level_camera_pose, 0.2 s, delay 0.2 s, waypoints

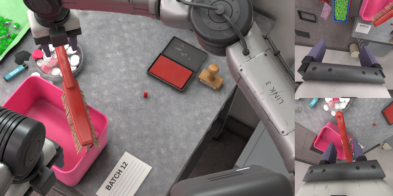R -162 867 602, 0 100 0, 95 0 31, 46. L -158 738 246, 0 100 0, 53 0 85, 94. Camera 1857, 3 88 48, 100 -3 0
R459717401500600500595500531046 L461684312500600500553500585094

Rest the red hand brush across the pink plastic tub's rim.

R459713401501600499595500532046
